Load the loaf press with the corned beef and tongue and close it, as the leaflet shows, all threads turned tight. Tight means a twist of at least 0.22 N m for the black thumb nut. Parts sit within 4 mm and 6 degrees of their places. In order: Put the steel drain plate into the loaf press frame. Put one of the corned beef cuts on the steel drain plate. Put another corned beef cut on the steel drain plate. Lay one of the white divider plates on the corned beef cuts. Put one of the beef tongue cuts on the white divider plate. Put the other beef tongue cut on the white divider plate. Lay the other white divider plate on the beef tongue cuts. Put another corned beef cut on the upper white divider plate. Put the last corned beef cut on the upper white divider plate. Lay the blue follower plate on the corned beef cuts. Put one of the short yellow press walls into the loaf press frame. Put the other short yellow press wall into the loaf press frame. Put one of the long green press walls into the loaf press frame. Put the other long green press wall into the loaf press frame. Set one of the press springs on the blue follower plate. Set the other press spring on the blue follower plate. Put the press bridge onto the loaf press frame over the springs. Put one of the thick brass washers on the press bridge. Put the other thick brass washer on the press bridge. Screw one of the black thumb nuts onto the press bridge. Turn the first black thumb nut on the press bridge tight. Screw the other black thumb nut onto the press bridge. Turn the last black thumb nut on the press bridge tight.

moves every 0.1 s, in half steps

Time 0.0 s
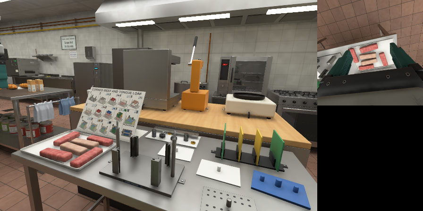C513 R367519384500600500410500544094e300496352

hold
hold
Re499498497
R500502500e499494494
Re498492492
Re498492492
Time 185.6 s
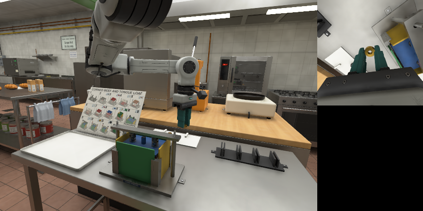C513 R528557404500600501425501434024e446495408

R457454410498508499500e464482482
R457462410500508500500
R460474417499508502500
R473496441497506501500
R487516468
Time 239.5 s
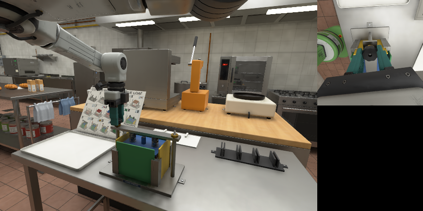C513 R463556405501600500536500593035e432472332

R497500501500614500500
R497500501500610500500e500488504
R500498500500598500500
R499498497500572500500
R499498497500538500500
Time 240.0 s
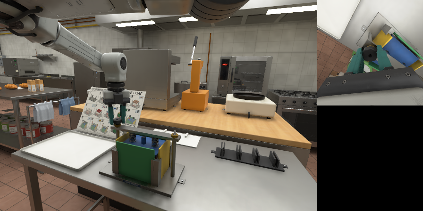C513 R462556405500600500592500539034e432470333

hold
hold
R498500499500504500512
hold
hold
hold
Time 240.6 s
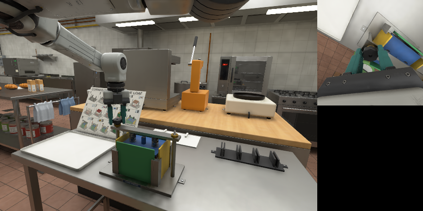C513 R462556405500600500593500537043e432470333

hold
hold
R501496498
R501478498
R503458502500498500500
R515448518500490500500
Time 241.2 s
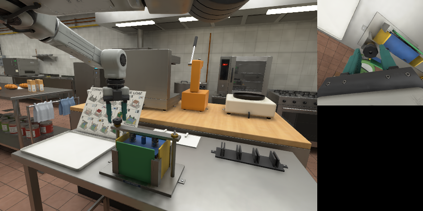C513 R462552405500600500593500537046e432468332

R528452538500480500500
R545480561500470500500e515490570
R555512574500466500500e526506591
R561532580500464500500
R561536580500464500500
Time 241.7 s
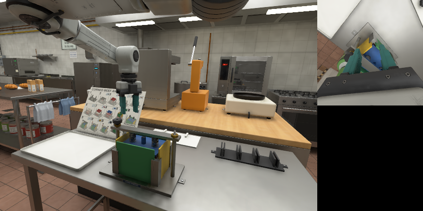C513 R474549421501600500580500559046e437468351

R559534579500464500500
R559536579502466501500e548528586
R559536579502466501500
R559536579502464501500
R559536579500464500500
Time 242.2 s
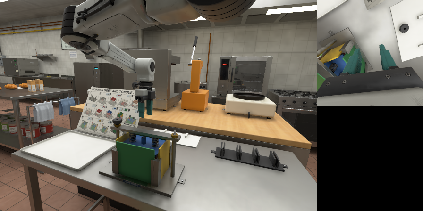C513 R490559442500600499557500582046e450477373

R559536579502464501500e572530575
R559536579502464501500e576524570
R558540578502466501500
R553550570502466501500
R547564562502464501500
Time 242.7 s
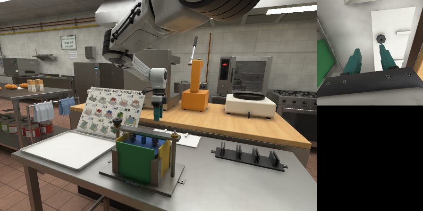C513 R506570462500600499528501596046e472486392

R533578546502466501500
R520584529502468501500
R509570512502476501500
R501548506503484499500
R499524502503492499500
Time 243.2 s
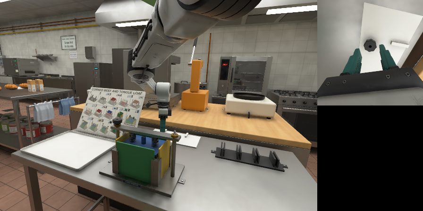C513 R511588469500600499503501600046e488498397

hold
R500500500500500500500
hold
hold
R501510498
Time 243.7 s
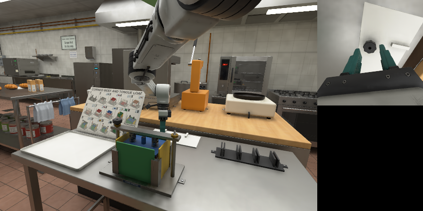C513 R511589469500600500501500600046e488499396

R501522498
R501528498
R501526498
R500524500
R500522500500498500460
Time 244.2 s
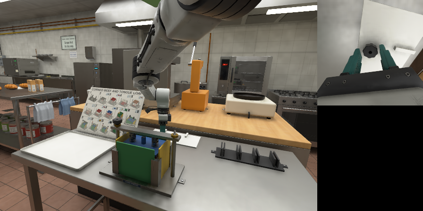C513 R511596469500600500501500600046e492503396

R502512501500498500460
R500504500502500501460
R500500500502500501460
R498500499500500500464
R500500500
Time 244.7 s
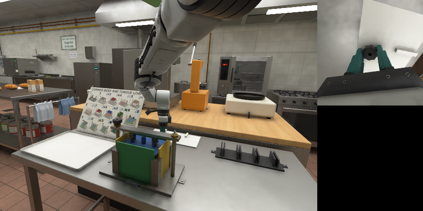C513 R511598469500600500501500600035e493504396

hold
hold
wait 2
R500480500e486480501
R500460496500496500500
R500442477500478500500
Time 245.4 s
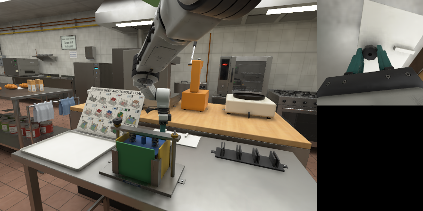C513 R511594469500600500500500600035e490500397

R504436448500456500500
R505434428498444499500
R506440414498438499500e414456461
R507444408498436499500e422456459
R507444405498436499500e430460457
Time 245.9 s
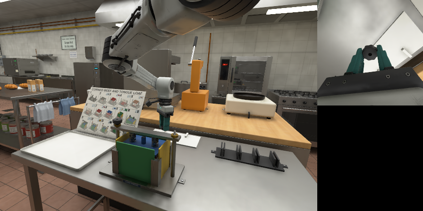C513 R513578450500600501453499588035e467489388

R507446405498436499500e438468455
R507448405498436499500e448470459
R507450405498436499500e450474455
R508450404497436498500e456476457
R508452404498436499500e459476456
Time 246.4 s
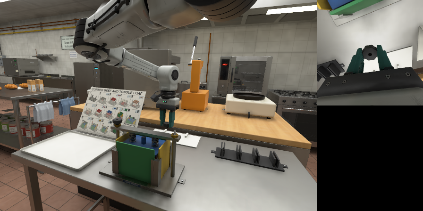C513 R514564425500600501412500548035e453481375

R507452405497436501500
R508452404498436499500
R508454404498436499500
R508456404498438499500
R508458404497438501500e474492458
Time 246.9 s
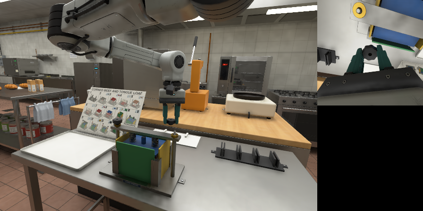C513 R516552400501600501400501492035e443477363

R508466404497438501500e478492463
R506476410500442500500e483502463
R506498438500460500500
R504516467498478499500
R502518489498490499500
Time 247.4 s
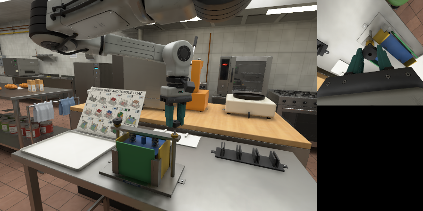C513 R517549381500600500412500452035e440479355

hold
hold
hold
R502502501
R502504501
R502510501
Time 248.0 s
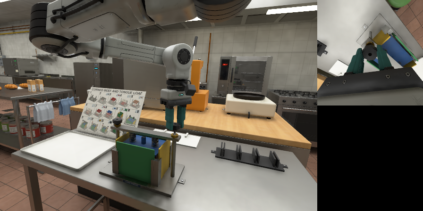C513 R518551381501600500413501451035e440480355

R500512500
R501516498
R500516500500506500500
R500510500500536500500
R501504498499572502500
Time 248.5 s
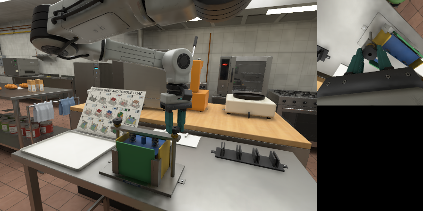C513 R518554381501600500406501467035e440481355

R501502498500596500500
R501502498500608500500e506448525
R499502497500614500500
R499502497500616500500
R499502497499614502500
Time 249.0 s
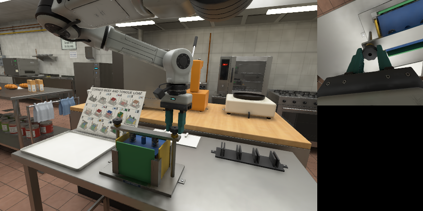C513 R518554381501600500421500561035e442469361

R498502499499614502500
R498502499500614500500e514452523
R498502499500614500500
R498502499500614500500
R498502499502616501500e506494506
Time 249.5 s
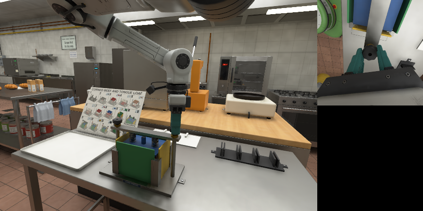C513 R518554381500600500513500599035e445458367

R498502499502616501500e502504501
R498502499500614500500e499510497
R500502500500614500500
R500502500500614500500e499500502
R500502500500614500500e501498503
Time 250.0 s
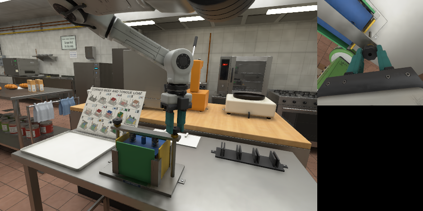C513 R518554381500600500592500539035e446458367

R500502500501614498500e498508496
R500502500500614500500e498504499
R500502500500612500500e494512494
R500502500501604498500
R500502500501590498500
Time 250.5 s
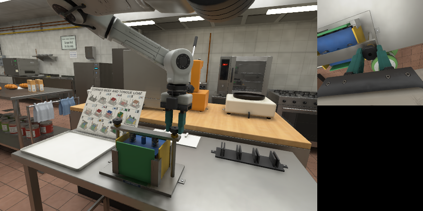C513 R518554381500600500583500444035e445458367

R500502500500554500500
R500502500500520500500
hold
hold
R500502500500500500510
R500502500500498500507
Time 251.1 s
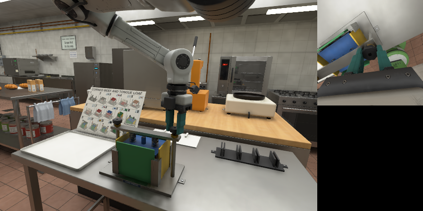C513 R518554381500600500572500431035e447455368

hold
hold
R500500500500496500500
R500500500500472500500
R500500500500444500500
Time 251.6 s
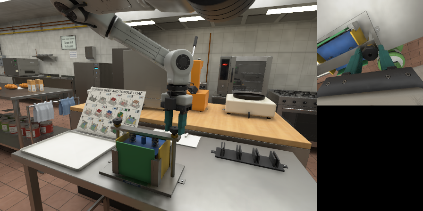C513 R518555381500600500581500442042e446457368

R500500500500416500500
R500498500500398500500
R500500500500388500500
R500500500500386500500
R500500500500386500500
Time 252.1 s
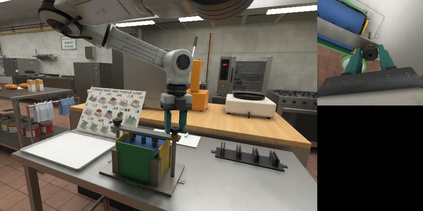C513 R517555381500600500594500533042e443467363

R500500500500386500500
R501500498500386500500
R501500498500388500500
R500500500499388502500
R500500500499386502500e499558476
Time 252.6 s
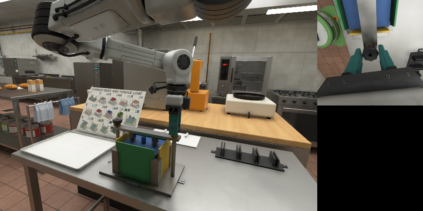C513 R518555381500600499520501598042e440479357

R500500500500386500500
R501498498500386500500
R500500500499386502500
R500500500499388502500
R500500500500388500500
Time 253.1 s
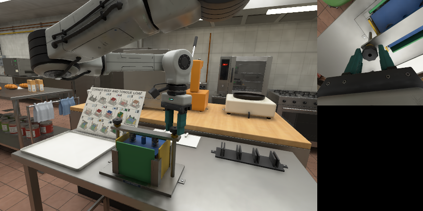C513 R517555381500600499425501566042e441495349

R500500500500386500500
R500500500500386500500
R500500500499386502500e516550482
R501500498499386502500e511526493
R500500500500386500500e505508496
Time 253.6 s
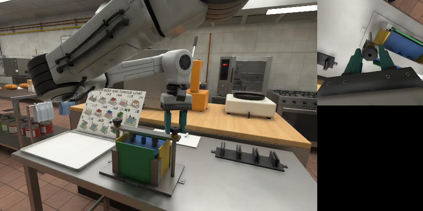C513 R518555381500600500405500468042e445508344

R500498500500388500500e501502498
R500500500500388500500e502500501
R502500501500388500500e499492506
R500500500500392500500e503504499
R500498500500406500500e500500500
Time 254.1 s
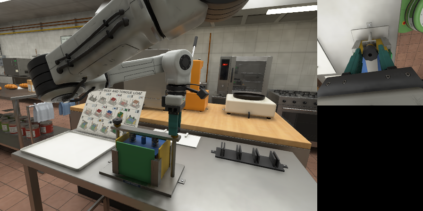C513 R518555381500600500476500403042e445508343

R500498500500426500500e501502498
R500500500500456500500
hold
hold
R500498500500500500460
hold
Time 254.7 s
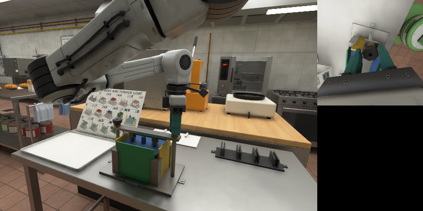C513 R518554381500600500503500400042e445509343

R501500498
hold
R500500500
hold
R500500500500504500500
R500500500500532500500
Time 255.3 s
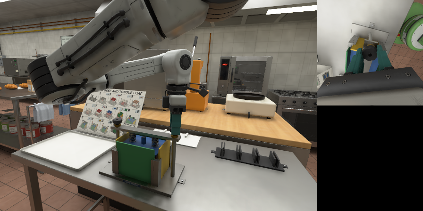C513 R518555381500600500502500400035e445509343

R500500500500566500500
R500500500500592500500e483446525
R500500500500606500500
R500500500500612500500
R500500500500614500500
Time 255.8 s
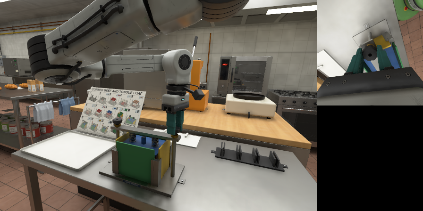C513 R518555381500600500428500430035e441496349

R500500500500614500500e492440528
R500500500500614500500
R500500500500614500500
R500500500501614498500
R500500500501614498500e502448523
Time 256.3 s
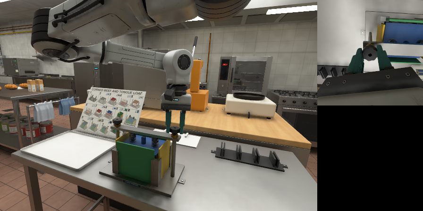C513 R518555381500600500404500527035e440482355

R500500500500614500500
R500500500500612500500
R500500500500612500500
R500500500500614500500e512450526
R500500500500614500500
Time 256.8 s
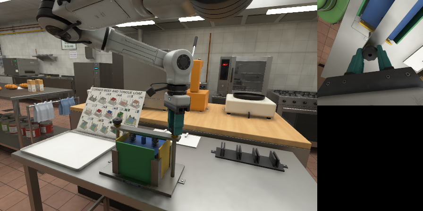C513 R518555381500600500475500597035e442469362

R500500500500614500500
R500500500500614500500
R500500500500614500500
R500500500500614500500e505482508
R500500500500614500500
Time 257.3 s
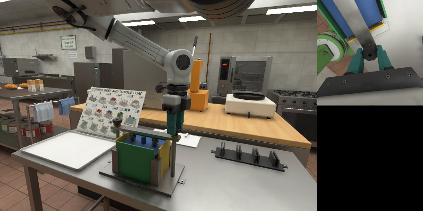C513 R518555381500600500571500571035e445459367

R500500500500614500500e500502500
R500500500500614500500e498500499
R500500500500614500500e500502500
R500500500500614500500e500498500
R500500500500612500500e497500498
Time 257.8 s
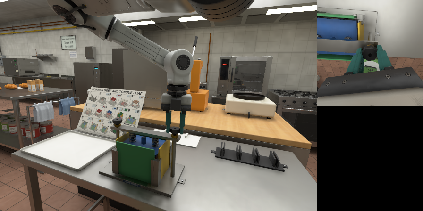C513 R518555381500600500597500474035e445458367

R500500500500604500500e498506496
R500500500500590500500
R500500500500556500500
hold
hold
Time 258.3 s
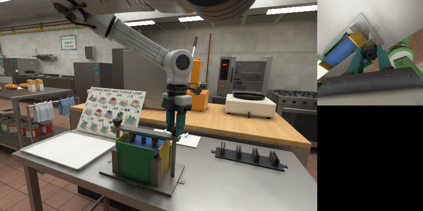C513 R518555381500600500563500422035e446457368

hold
R500500500500500500510
R500500500500500500506
hold
hold
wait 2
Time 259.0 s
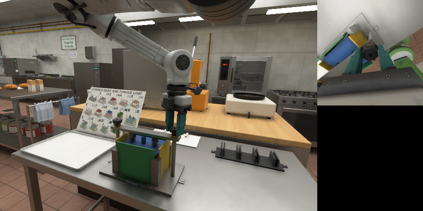C513 R518555381500600500563500422041e446457368

R500500500500488500500
R500500500500462500500
R500498500500432500500
R500498500500408500500
R500500500500394500500
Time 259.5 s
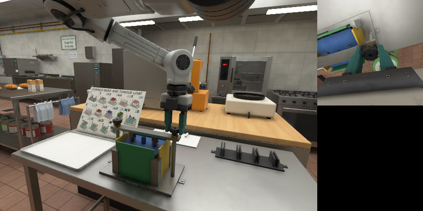C513 R518555381500600500590500457041e444462365

R500500500500388500500
R500500500500386500500
R500500500500386500500
R501500498500386500500
R501500498500386500500
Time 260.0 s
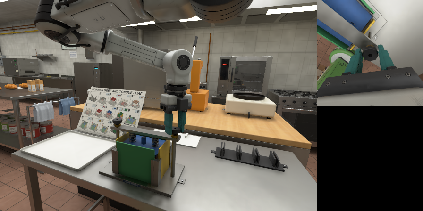C513 R518555381500600500583500556041e441474359

R500500500499386502500
R500500500499386502500
R500500500500386500500
R500500500500386500500e502558471
R501500498500388500500
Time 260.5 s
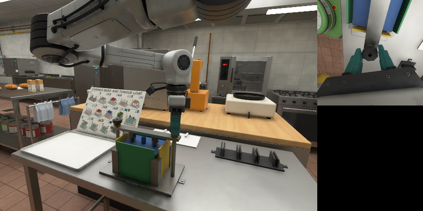C513 R518555381501600500493501600041e440488352

R500500500499388502500
R500500500499386502500
R500500500500386500500
R501500498500386500500
R500500500499386502500
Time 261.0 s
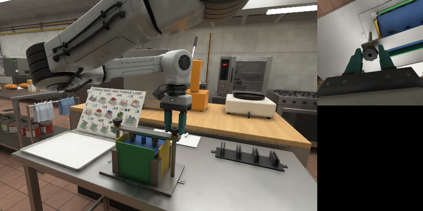C513 R518555381501600500410501544041e443504345

R500500500499388502500e512532488
R500500500500388500500e501504498
R500498500502386501500e501504498
R500498500500386500500e501504498
R500500500500388500500e500496500
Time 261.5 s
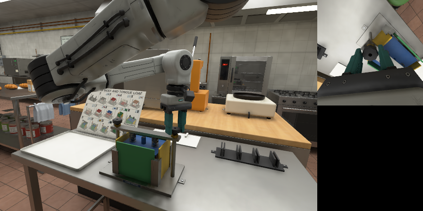C513 R518555381500600500416500445041e445508343

R500500500500390500500e500498500
R501500498500396500500e493482507
R501500498500412500500e490474513
R500498500500438500500
R500498500500468500500
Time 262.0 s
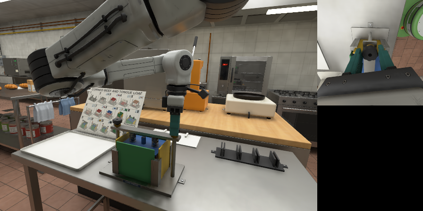C513 R518555381500600500485500401041e444505345

hold
hold
R500500500500500500460
hold
hold
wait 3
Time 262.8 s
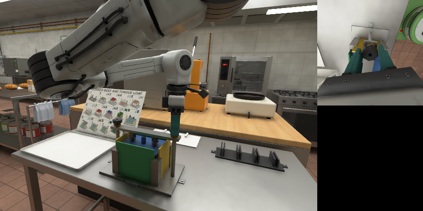C513 R518555381500600500489500401037e444506344

hold
hold
R500500500500510500500
R500500500500536500500e492478509
R500500500500564500500
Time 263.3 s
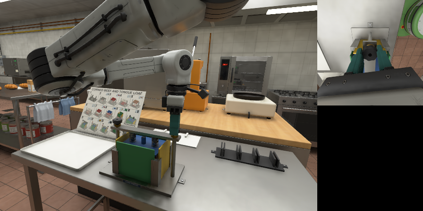C513 R518555381500600500472500404035e444504345

R500500500500590500500
R500500500500606500500e486440527
R500500500500612500500
R500500500500614500500
R500500500500614500500
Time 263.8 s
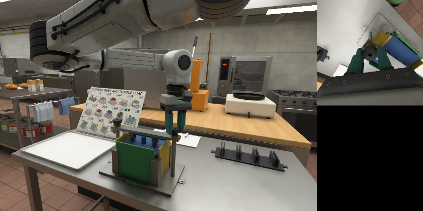C513 R518555381500600500405500469035e441490351

R500500500500614500500e497440528
R500500500500614500500
R500500500500614500500
R500500500500614500500
R500500500500614500500
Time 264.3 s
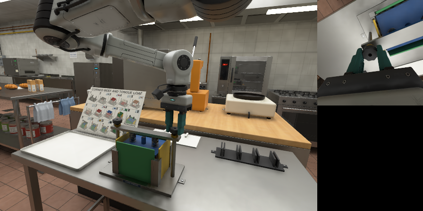C513 R518555381500600500426500567035e441476358

R498500499500614500500
R498500499500614500500e513450525
R498500499500614500500
R500500500500614500500
R500500500500614500500
